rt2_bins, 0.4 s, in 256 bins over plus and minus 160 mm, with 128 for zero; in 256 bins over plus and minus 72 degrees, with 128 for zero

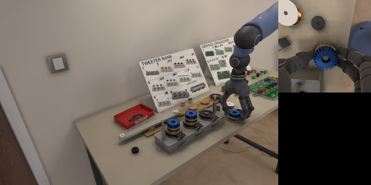R 593 -207 888, -1 0 -100, -98 18 1, 45, tips 0 -34 175, 15 34 178, -15 33 178. Base. Camera 296 594 1382, 71 -58 -40, -66 -74 -11

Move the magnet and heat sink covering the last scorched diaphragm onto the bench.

0 129 129 151 128 128 128 144 128 116 129 128 139 128 128 140 128 128 128 128
